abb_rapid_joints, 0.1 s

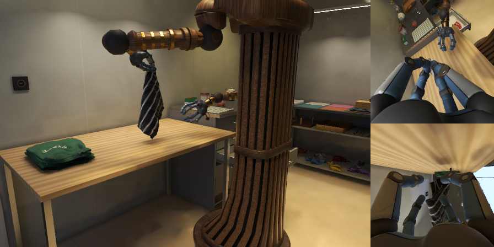R joints 86 53 -128 120 68 -22 -77, 539 -59 950, 42 79 -44, -48 61 63, 66, tips 0 -43 179, 43 0 179, 0 43 179, -43 0 179. L joints 71 85 -85 111 -47 63 -141, 606 184 1295, -1 -83 -56, -99 -8 14, 0, tips 0 6 182, 14 -3 176, 5 -11 183, -9 -4 181. Torso joints 469. Base. Camera -762 1294 1319, 68 -70 -22, -72 -69 0
T_ROB_R: MoveAbsJ [85.9,52.9,-127.7,120.0,67.7,-21.8,-76.8], vmax, fine, tool0;
T_ROB_R: g_MoveTo 66.1;
T_ROB_R: Set_thumb [0.0,-42.8,178.8];
T_ROB_R: Set_index [42.6,-0.2,178.8];
T_ROB_R: Set_middle [-0.3,42.9,178.7];
T_ROB_R: Set_ring [-42.7,-0.1,178.8];
T_ROB_L: MoveAbsJ [71.1,85.1,-85.1,111.5,-46.6,62.6,-140.6], vmax, fine, tool0;
T_ROB_L: g_MoveTo 0.0;
T_ROB_L: Set_thumb [0.0,5.6,181.5];
T_ROB_L: Set_index [14.1,-2.6,175.6];
T_ROB_L: Set_middle [4.8,-11.3,183.4];
T_ROB_L: Set_ring [-9.0,-3.6,181.0];
Set_torso [469.1];
Set_base [0.0,0.0,0.0];

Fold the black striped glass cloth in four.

T_ROB_R: Set_thumb [0.0,-42.9,178.8];
T_ROB_R: Set_index [42.8,-0.2,178.8];
T_ROB_R: Set_middle [-0.3,43.0,178.7];
T_ROB_R: Set_ring [-42.8,0.0,178.8];
T_ROB_L: MoveAbsJ [69.5,84.3,-84.3,109.3,-45.0,67.6,-144.3], vmax, fine, tool0;
T_ROB_L: Set_thumb [0.0,-32.6,153.8];
T_ROB_L: Set_index [-23.5,0.3,144.7];
T_ROB_L: Set_middle [-0.1,43.2,137.2];
T_ROB_L: Set_ring [39.4,0.0,136.5];
Set_base [-0.1,0.0,0.0];
